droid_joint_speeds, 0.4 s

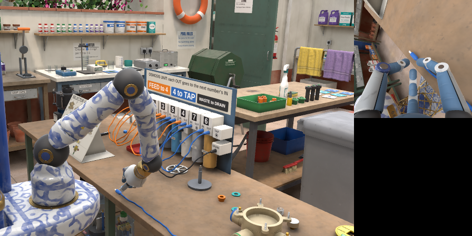R joints 41 42 23 130 51 42 22, 387 75 62, 3 76 -64, -1 -64 -76, 18, tips 0 -17 147, 15 9 147, -15 9 146. Torso joints 516. Base. Camera -372 -1169 741, 61 75 -26, 78 -62 4

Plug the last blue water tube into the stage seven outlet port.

[0.00, 0.04, -0.02, -0.01, -0.02, 0.01, -0.01, 0.87, 0.000, 0.000, 0.000, 0.000, 0.000, 0.000, 0.000, 0.000, 0.000, 0.000, 0.000, 0.000, 0.000]
